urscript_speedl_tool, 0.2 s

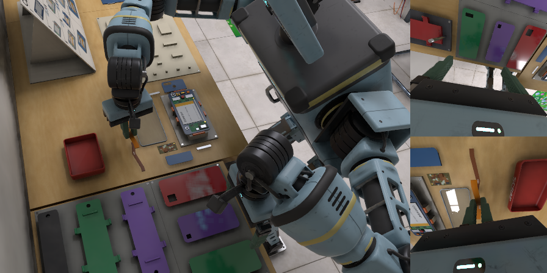R -119 820 640, -1 100 0, -86 -1 -52, 11. L 144 715 360, 0 100 0, -36 0 93, 110. Base. Camera 867, 7 79 61, 100 -9 0

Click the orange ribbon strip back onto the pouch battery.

speedl(in_tool([-0.004, -0.206, -0.057, 0.00, 0.00, 0.00]), a=5) # right
rq_move(234) # right
speedl(in_tool([0.000, 0.000, 0.000, 0.00, 0.00, 0.00]), a=5) # left
rq_move(0) # left
set_base([0.000, 0.000, 0.00])
